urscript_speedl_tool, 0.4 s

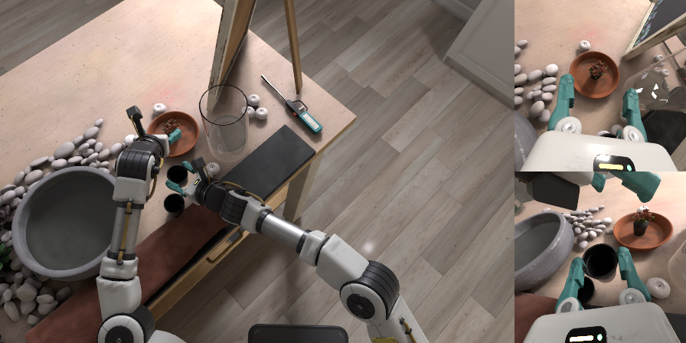R -193 838 352, -76 35 54, 58 0 82, 46. L -240 789 441, 0 66 75, 100 1 0, 72. Camera 944, 0 92 40, 100 0 0

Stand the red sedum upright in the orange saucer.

speedl(in_tool([-0.009, -0.119, -0.037, 0.15, -0.01, -0.05]), a=5) # right
rq_move(124) # right
speedl(in_tool([0.000, 0.000, -0.002, 0.00, 0.00, 0.00]), a=5) # left
rq_move(1) # left
